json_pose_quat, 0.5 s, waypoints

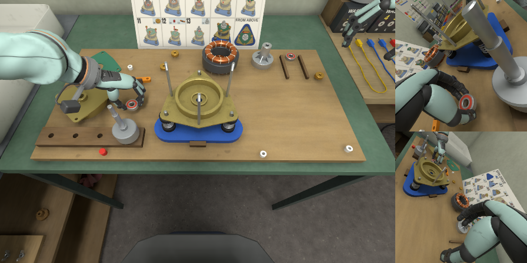R 497 -303 1024, 0 1 -100, 58 81 0, 56, tips 13 5 104, 20 73 105, 5 73 105. L 505 171 850, 0 0 -100, -50 87 0, 25, tips 12 -20 104, 20 -57 106, 5 -58 105. Base. Head 0 46. Camera 202 0 1240, 49 0 -87, 0 -100 0
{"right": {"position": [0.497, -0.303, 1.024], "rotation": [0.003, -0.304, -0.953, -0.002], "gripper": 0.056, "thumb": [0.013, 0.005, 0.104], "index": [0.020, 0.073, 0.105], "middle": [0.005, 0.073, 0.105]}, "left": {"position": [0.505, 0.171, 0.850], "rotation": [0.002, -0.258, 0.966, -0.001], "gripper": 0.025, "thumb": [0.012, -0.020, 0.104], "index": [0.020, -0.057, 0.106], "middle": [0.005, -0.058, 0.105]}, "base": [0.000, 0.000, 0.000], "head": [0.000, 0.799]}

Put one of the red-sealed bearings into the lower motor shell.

{"right": {"thumb": [0.013, 0.004, 0.104], "index": [0.020, 0.074, 0.105]}, "left": {"position": [0.503, 0.158, 0.956], "rotation": [0.005, -0.257, 0.966, 0.002], "gripper": 0.011, "thumb": [0.013, -0.033, 0.101], "index": [0.020, -0.051, 0.104], "middle": [0.005, -0.051, 0.103]}, "base": [0.000, 0.000, 0.001]}
